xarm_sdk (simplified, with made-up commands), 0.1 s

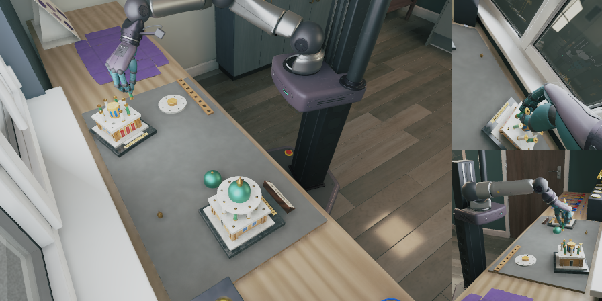R 683 16 217, 3 3 -100, 71 70 4, 1, tips 15 38 124, 24 54 126, 6 55 125, -10 41 59, -21 41 53. Base. Camera 603 901 798, -18 -66 -73, -96 27 -1
arm.set_servo_cartesian([683.0, 16.4, 217.3, 177.7, 0.0, 134.8])
arm.set_gripper_position(11)
arm.move_thumb(15.4, 38.5, 124.2)
arm.move_index(23.9, 54.3, 125.5)
arm.move_middle(5.6, 55.2, 125.2)
arm.move_ring(-9.9, 41.5, 58.9)
arm.move_little(-21.2, 41.1, 53.4)
base.move(0.0, 0.0, 0.0)

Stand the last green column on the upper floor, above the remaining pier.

arm.set_servo_cartesian([743.2, 22.5, 197.4, 177.5, 0.4, 131.3])
arm.set_gripper_position(0)
arm.move_thumb(15.6, 44.0, 122.4)
arm.move_index(23.1, 51.4, 124.5)
arm.move_middle(5.5, 51.6, 123.6)
arm.move_ring(-10.0, 40.9, 59.5)
arm.move_little(-20.8, 41.1, 53.2)
